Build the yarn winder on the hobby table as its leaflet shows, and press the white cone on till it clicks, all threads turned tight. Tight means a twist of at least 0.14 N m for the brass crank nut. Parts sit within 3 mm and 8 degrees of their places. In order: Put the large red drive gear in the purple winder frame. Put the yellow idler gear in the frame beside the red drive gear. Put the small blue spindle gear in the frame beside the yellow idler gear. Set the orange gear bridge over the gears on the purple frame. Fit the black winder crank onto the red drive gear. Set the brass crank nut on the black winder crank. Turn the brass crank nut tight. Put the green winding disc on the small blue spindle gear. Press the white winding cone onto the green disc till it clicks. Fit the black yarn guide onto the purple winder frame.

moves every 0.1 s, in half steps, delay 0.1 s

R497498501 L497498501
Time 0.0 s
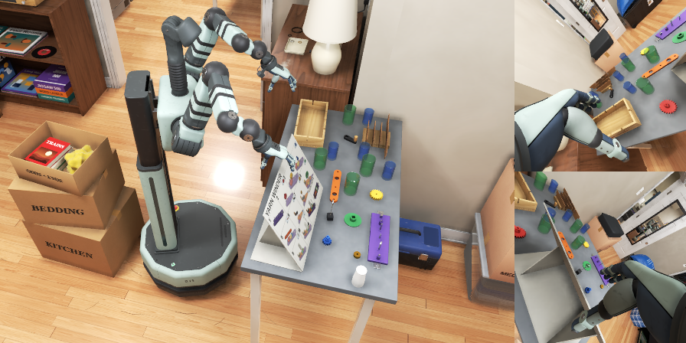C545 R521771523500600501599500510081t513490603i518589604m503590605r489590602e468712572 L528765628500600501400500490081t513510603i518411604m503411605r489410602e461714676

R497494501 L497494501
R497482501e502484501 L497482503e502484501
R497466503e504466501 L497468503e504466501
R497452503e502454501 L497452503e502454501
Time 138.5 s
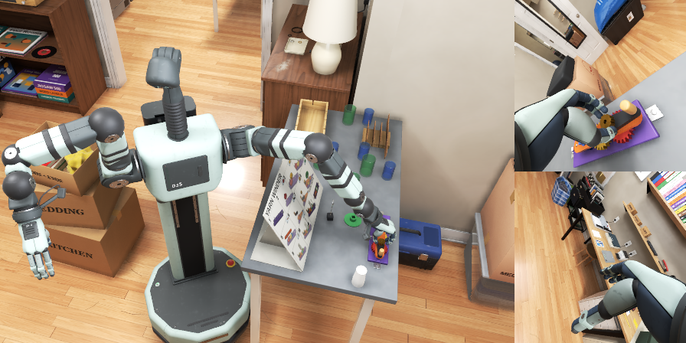C545 R370745412501600500533500406081t513490603i518589604m503590605r489590602e405687475 L615830489500600500403500476027t513481604i520441605m505441605r492465550e547729495

L497498501500410500500
L497498501500430500500
L497498503500460500500r500500501
hold
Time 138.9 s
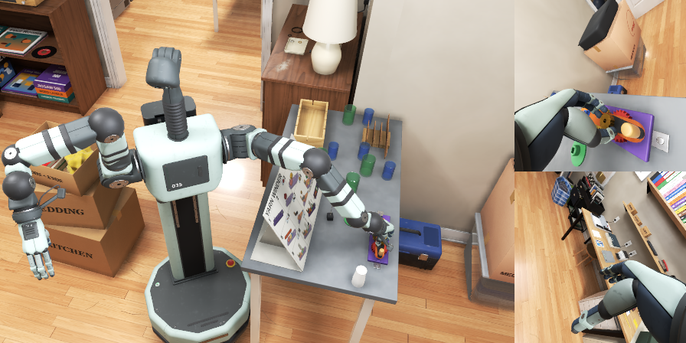C545 R370745412501600500533500406081t513490603i518589604m503590605r489590602e405687475 L615830489500600500432500426028t513481604i520441605m505440605r492466554e547737491

hold
hold
L500498500m500502500r500500501
Lt499497500i500504500m500505500
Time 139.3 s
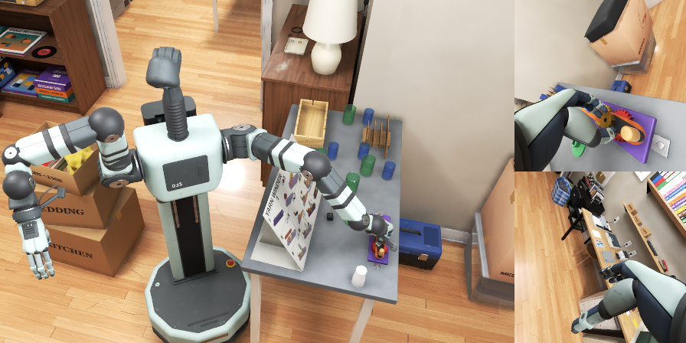C545 R370745412501600500533500406081t513490603i518589604m503590605r489590602e405687475 L615830489500600500434500425028t513481604i520441605m505440605r492466555e547738491

L500498500
Lm500499500
Lt500497500i500504500
L498498499500504500500i500504500
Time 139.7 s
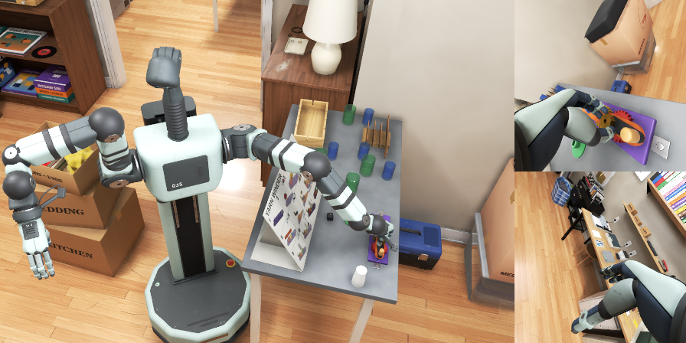C545 R370745412501600500533500406081t513490603i518589604m503590605r489590602e405687475 L616830489499600500434500425023t512478604i520444605m505442606r492466556e547738491

L497498501501524498500t500497501i500499500
L497498501501548498500t500499501
L497496501500574500500t500496499i499503499m500503499r500500499e496456516
L499496504500592500500t501492498i499506499m500505499r500500497
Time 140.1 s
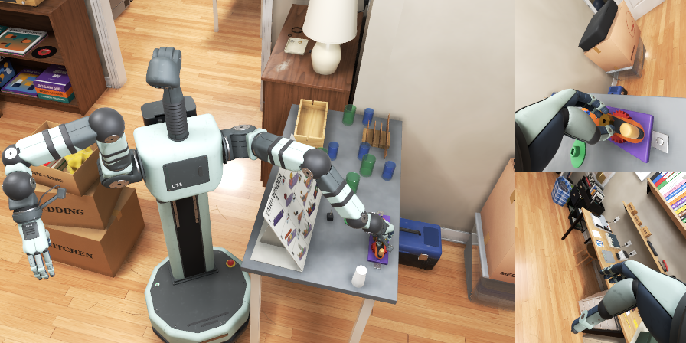C545 R370745412501600500533500406081t513490603i518589604m503590605r489590602e405687475 L616830488500600501418500443022t513476605i520444605m505440605r492466556e546732493

L499498504500600500500t501491497i499506499m500506498
L498498506502602501500t499490497i499505499
L498498506502604501500t498488496i499504499m500506498r500500498
L500498506500604500500t497487495i499505498m500506498r500500498
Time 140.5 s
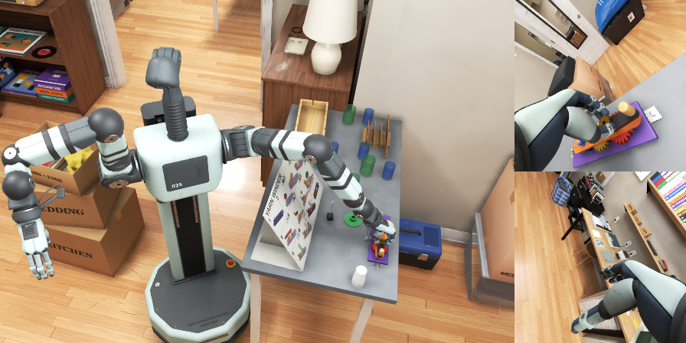C545 R370745412501600500533500406081t513490603i518589604m503590605r489590602e405687475 L615830488500600501401499513016t516474604i519448605m505443605r492466553e550725502

L502498507500604500500t497485494i500505498m500507497r500500498
L502498505500604500500t497483493i500506498m500508497r500500498
L502498505500606500500r500500498
L503498503500604500500i499504499m500506498r500500498
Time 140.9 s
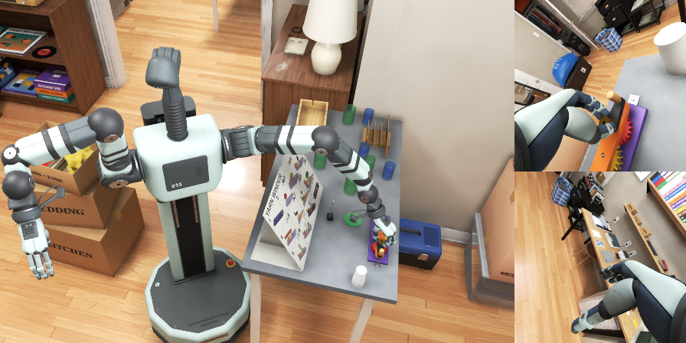C545 R370745412501600500533500406081t513490603i518589604m503590605r489590602e405687475 L614830488499600500436499577014t516474604i520451604m505444604r492466550e558732514

L504498501500590500500m500506498r500499498
L504498501501570498500t495482494
L506498502501540498500t495483494
hold
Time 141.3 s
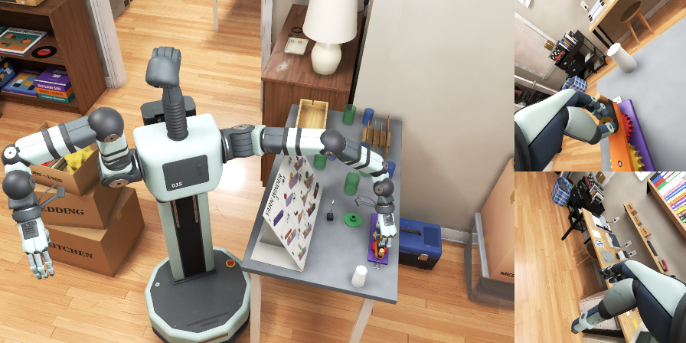C545 R370745412501600500533500406081t513490603i518589604m503590605r489590602e405687475 L614830489500600500489500599014t517474604i519450604m505445604r492465548e564744523

Lt494483494r500499499
hold
Lt495487496i500503499m500504499
Lt498495499i500501500m500502500
L504498500501498498500t500500499i500499500m500499500r500501501
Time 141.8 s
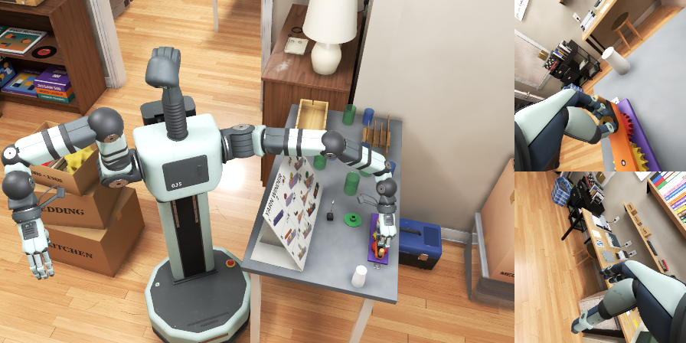C545 R370745412501600500533500406081t513490603i518589604m503590605r489590602e405687475 L614830489500600500491500600015t517475604i520450604m505444604r492464547e564745523

L504498500501496498500t500500499
L504498500500490500500t499500500i500499500m500499500
L503498499500472500500t498500500i500499500m500498500
L502498501500448500500t498501500i500497500m500496500
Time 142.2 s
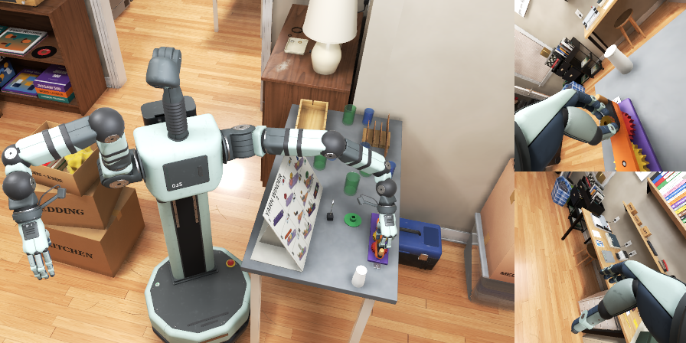C545 R371745412501600500533500406081t513490603i518589604m503590605r489590602e405687475 L615830488500600500482500598021t519479604i520448604m505443604r492465548e563742521

L502496501500422500500m500498500
L500496500501402498500t498499499
L499496502501392498500m500502500
L497496501501390498500t499498499
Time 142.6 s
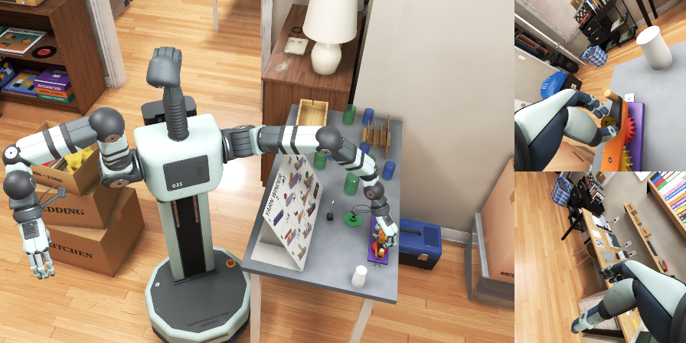C545 R370745412501600500533500406081t513490603i518589604m503590605r489590602e405687475 L615830488499600500425499567024t516480604i520446604m505442604r492465548e555729510

L500496500501390498500
L500498500499390497500
L499498502498388499500t501499500
L499498502500388500500
